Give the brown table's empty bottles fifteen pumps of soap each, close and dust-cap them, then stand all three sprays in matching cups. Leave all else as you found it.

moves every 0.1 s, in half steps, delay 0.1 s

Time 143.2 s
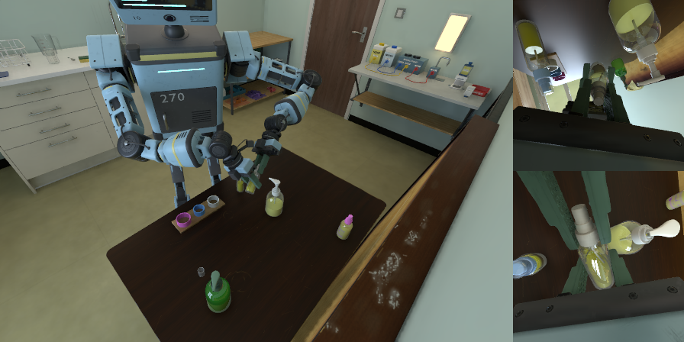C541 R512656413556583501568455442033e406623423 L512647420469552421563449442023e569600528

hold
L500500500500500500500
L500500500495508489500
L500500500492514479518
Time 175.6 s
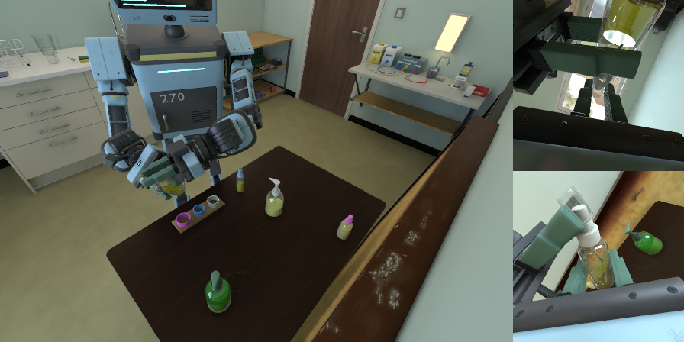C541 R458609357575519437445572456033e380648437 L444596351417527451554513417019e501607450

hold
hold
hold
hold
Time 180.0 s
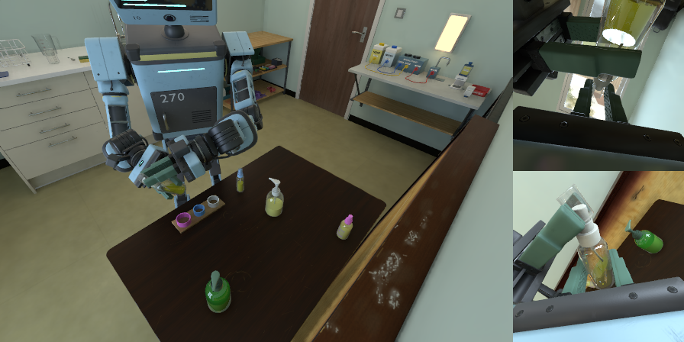C541 R458609357575519437446572456033e380648438 L444597352417527451553512416019e501607450

L491498494
L492498493
hold
L496500498
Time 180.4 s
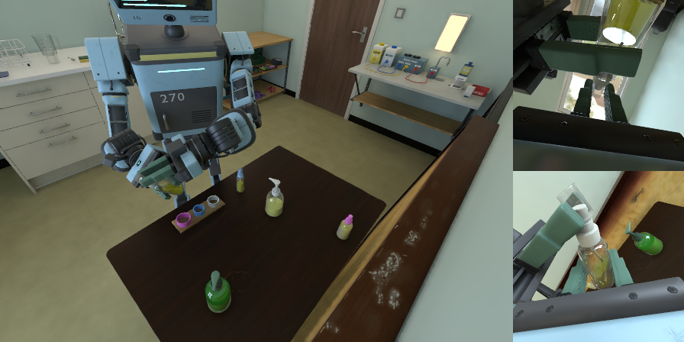C541 R458608357575519437446572457033e380648437 L444596351417528451553512416019e500605450

hold
hold
hold
hold
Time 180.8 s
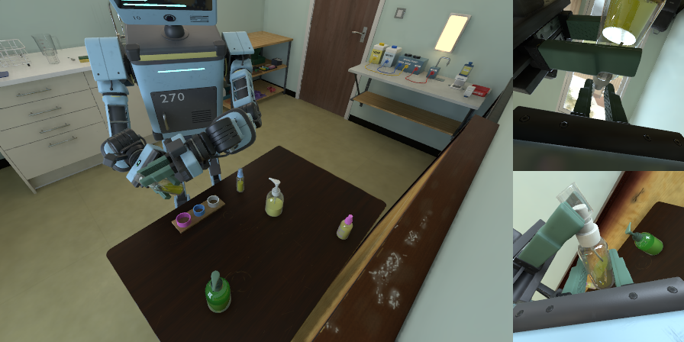C541 R458608357575518437446572456033e380648437 L444596351417528451553512416019e500605450

hold
hold
hold
hold
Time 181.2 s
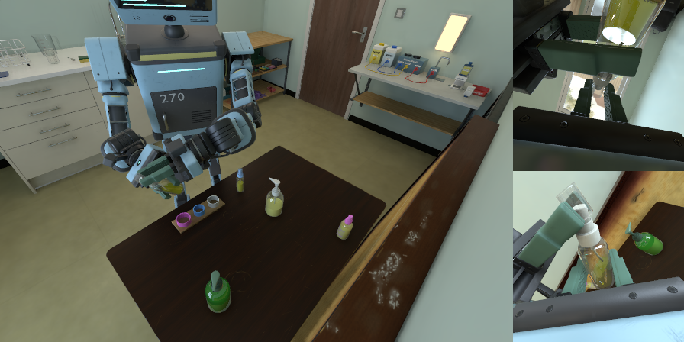C541 R458608357575518437446572456033e380648437 L444596351417528451553512416019e500605450

hold
hold
hold
hold
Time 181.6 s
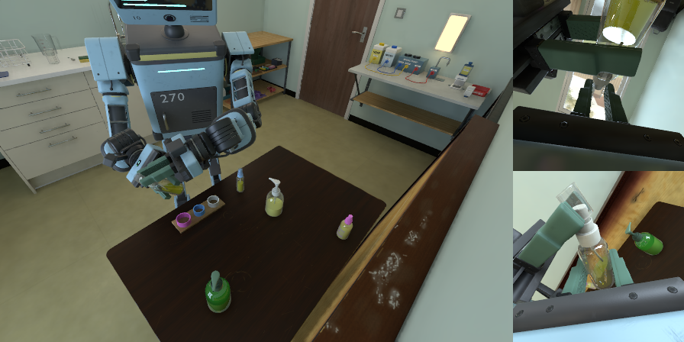C541 R458608357575518437446572456033e380648437 L444596351417528451553512416019e500605450

hold
hold
hold
hold
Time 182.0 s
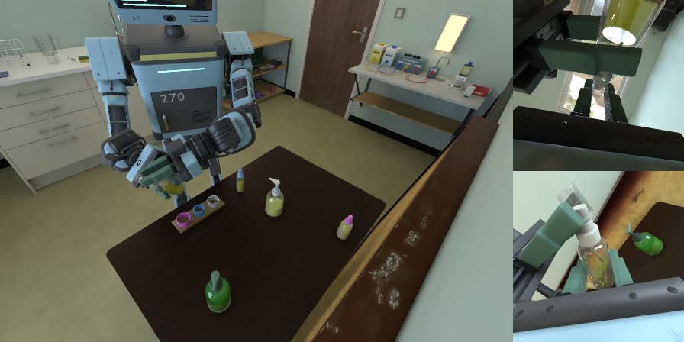C541 R458608357575519437446572456033e380648437 L444596351417528451553512416019e500605450

hold
hold
hold
hold
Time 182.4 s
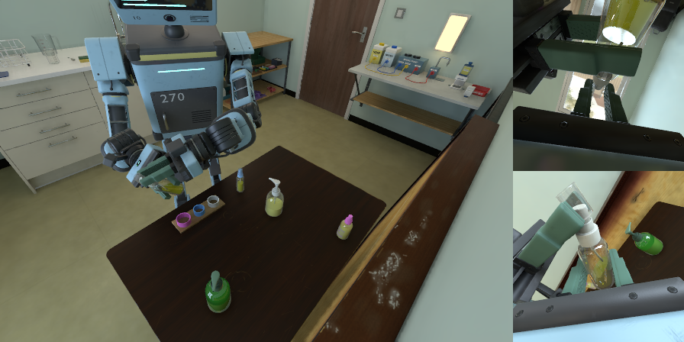C541 R458608357575518437446572456033e380648437 L444596351417528451553512416019e500605450

hold
hold
L492500496502494506500
L491498494503490510500e502518506
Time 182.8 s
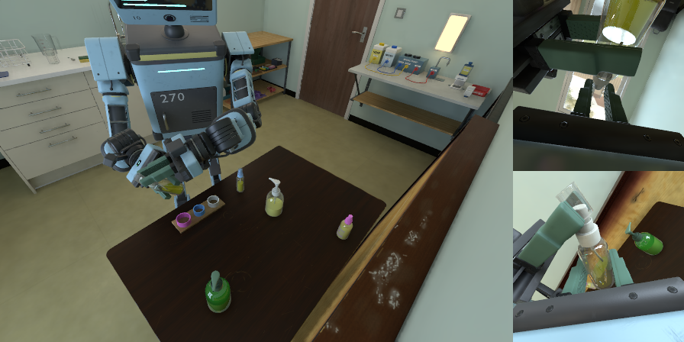C541 R457608357575518437446572457033e380648437 L443595351418527450555513417019e500606450

L496502495503490510500e506520508
L502504499501492509500
L503506500
L503510500
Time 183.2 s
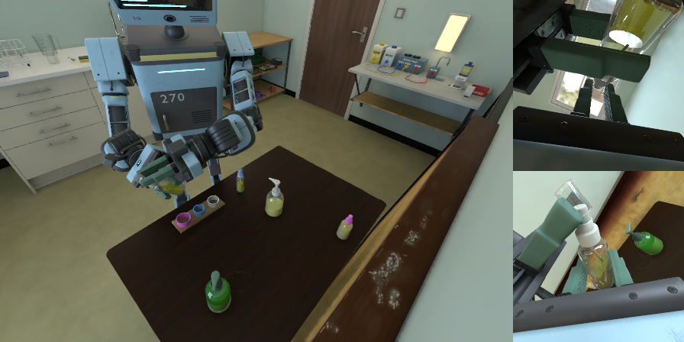C541 R458609357575519437446572457033e380648437 L444596351419523446558517421019e502610451

L504510502
L504512502
L500510503
L497510502
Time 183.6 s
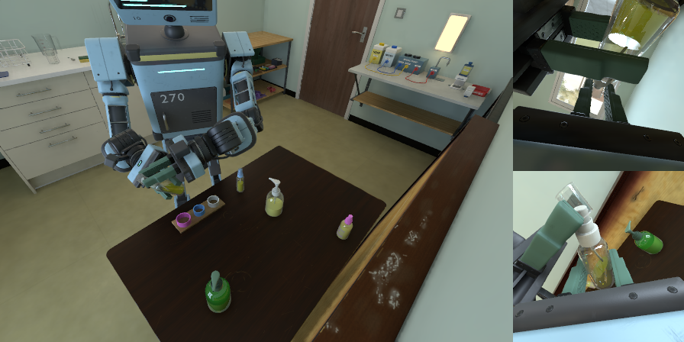C541 R458609357575519437446572456033e380648438 L445596351419522446558517421019e502611452

L495512504
L494512505500502497500
L496514505502504496500
L498514504501506494500
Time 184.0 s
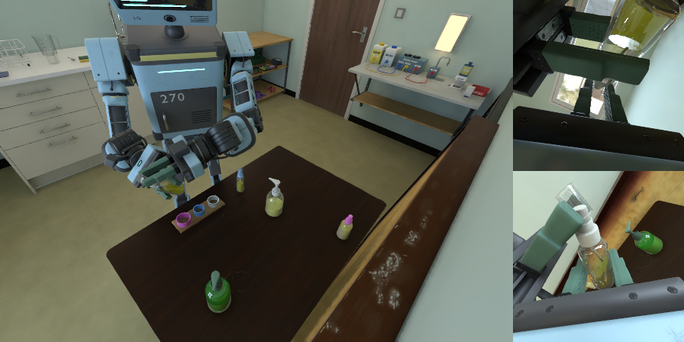C541 R458609358575519437446572457033e380649438 L444596352419522446558516420019e502611452

L501514504500508490500
L502514503499510488500
L504514502499508488500
L504514502500506493500
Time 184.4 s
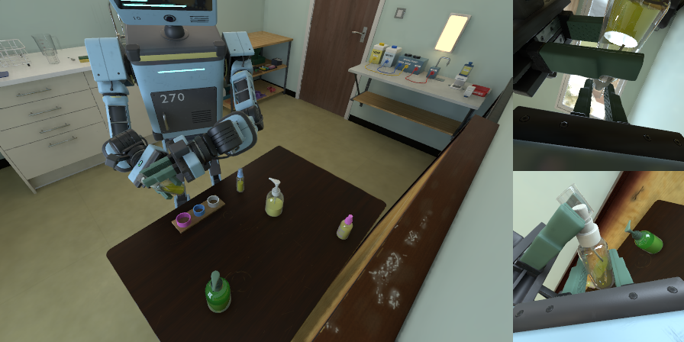C541 R458609358575519437446572456033e380648438 L444597352417526450554511417019e502608451

hold
hold
hold
L500510500
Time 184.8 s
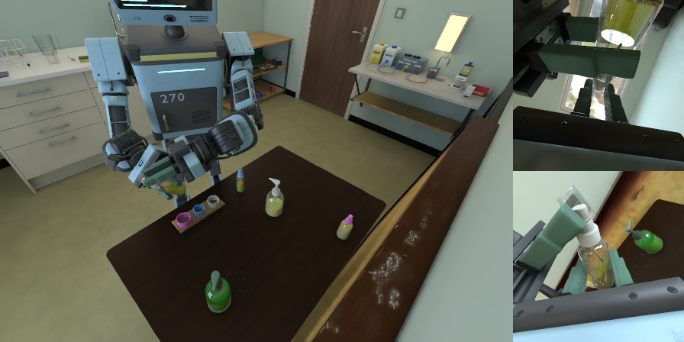C541 R458610358576519437446572456033e380648438 L445597352417526451553510416019e502608451

L496506498
L494502495
L490498493
L490496493
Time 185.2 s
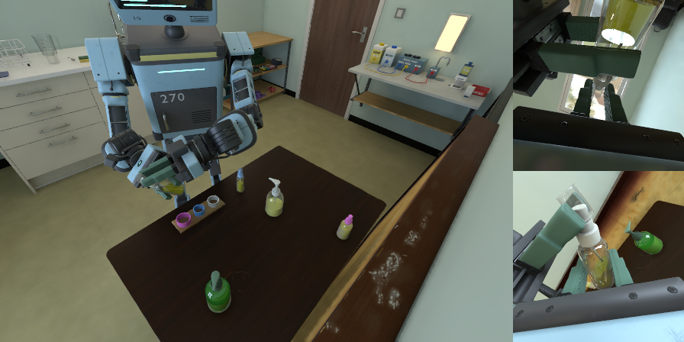C541 R458609357575519437446572457033e380648437 L444596351417527451553511416019e501606450

L490496493
hold
hold
L493500498
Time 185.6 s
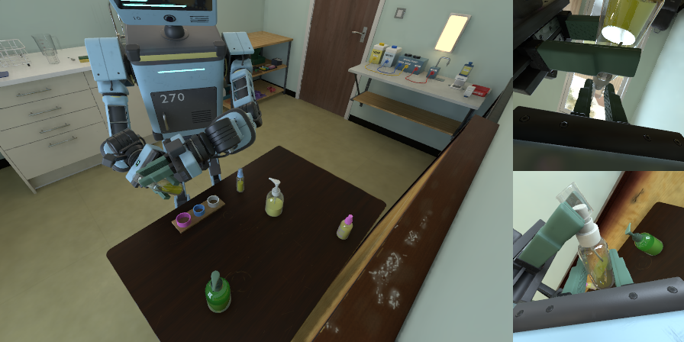C541 R457608356575518437446572457033e380648437 L443595351417528452553511416019e501605449

hold
hold
hold
hold
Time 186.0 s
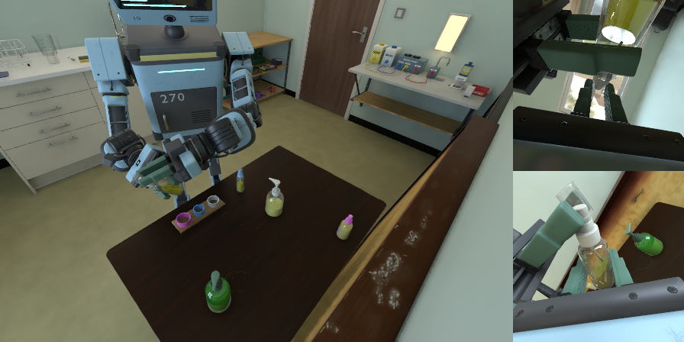C541 R457608357575518437446572457033e380648437 L443595351417528452553511416019e501605449

hold
hold
hold
hold
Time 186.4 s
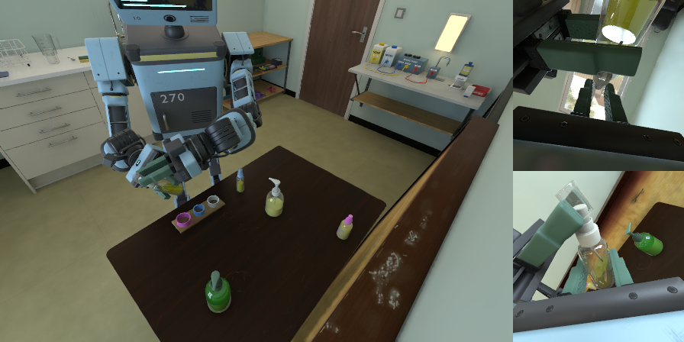C541 R457608357575518437446572457033e380648437 L443595351417528452553511416019e501605449

hold
hold
hold
hold
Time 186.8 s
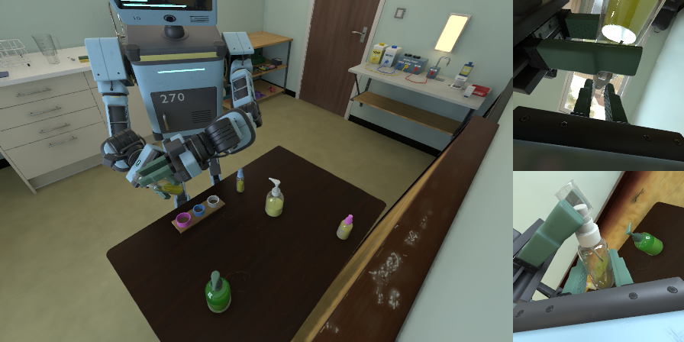C541 R457608357575518437446572457033e380648437 L443595351417528451553511416019e501605449

hold
hold
hold
hold
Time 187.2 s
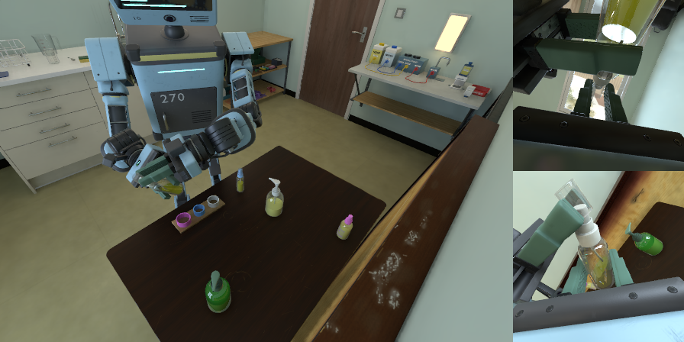C541 R457608357575518437446572457033e380648437 L443595351417528451553511416019e501605449

hold
hold
hold
hold
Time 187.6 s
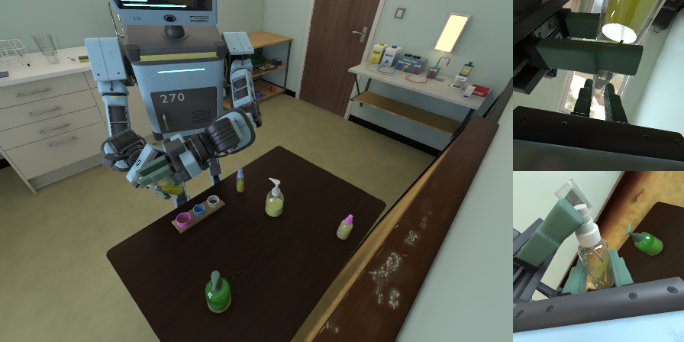C541 R457608357575518437446572457033e380648437 L443595351417528451553511416019e501605449

hold
hold
hold
hold
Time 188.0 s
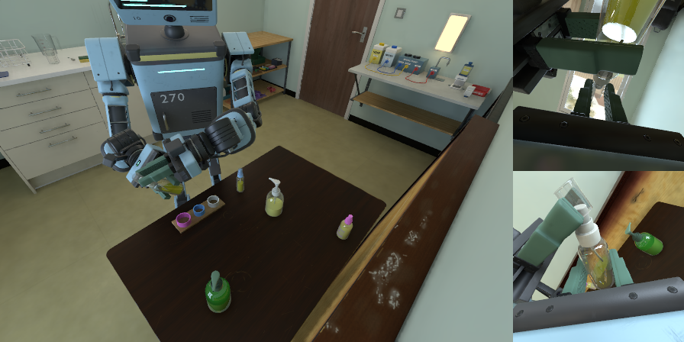C541 R457608357575518437446572457033e380648437 L443595351417528451553511416019e501605449

hold
hold
hold
hold
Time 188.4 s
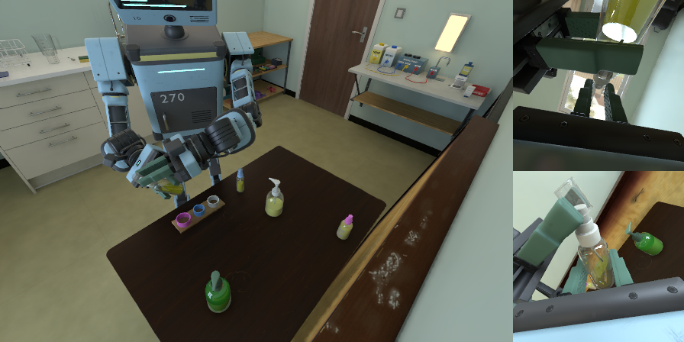C541 R457608357575518437446572457033e380648437 L443595351417528451553511416019e501605449

hold
hold
hold
hold
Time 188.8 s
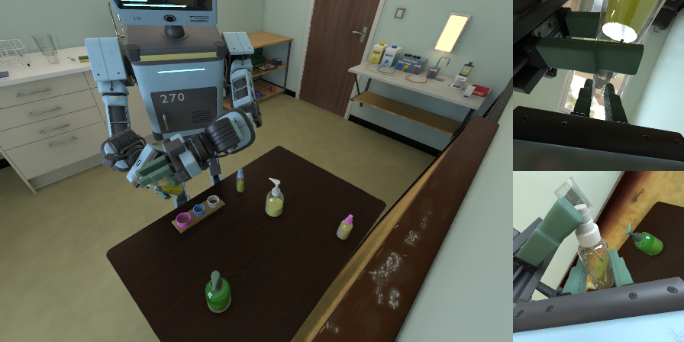C541 R457608357575518437446572457033e380648437 L443595351417528451553511416019e501605449

hold
hold
hold
hold
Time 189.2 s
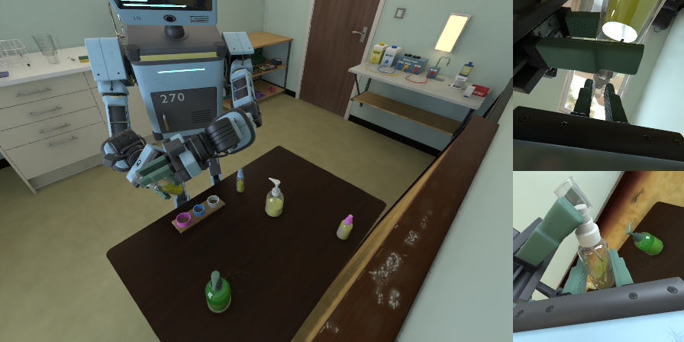C541 R457608357575518437446572457033e380648437 L443595350417528451553511416019e500605449

hold
hold
hold
hold
